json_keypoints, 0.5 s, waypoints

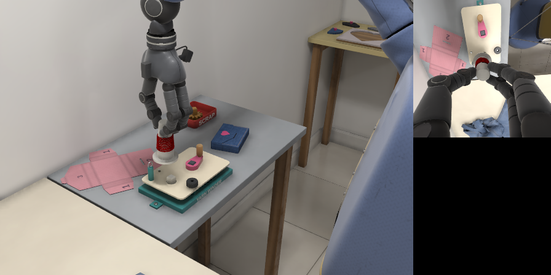R 560 156 195, 1 1 -100, -98 18 -1, 19, tips 0 -22 176, 15 20 178, -15 18 178. Camera -21 822 653, 50 -71 -49, -82 -58 1
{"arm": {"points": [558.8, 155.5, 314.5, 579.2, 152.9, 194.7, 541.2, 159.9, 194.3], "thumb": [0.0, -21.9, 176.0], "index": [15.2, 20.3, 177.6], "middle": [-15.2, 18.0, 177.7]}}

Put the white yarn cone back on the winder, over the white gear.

{"arm": {"points": [553.3, 150.2, 269.9, 565.5, 147.0, 150.0, 542.3, 152.5, 149.8], "thumb": [0.0, -9.2, 171.5], "index": [15.2, 10.2, 174.3], "middle": [-15.2, 7.3, 173.8]}}
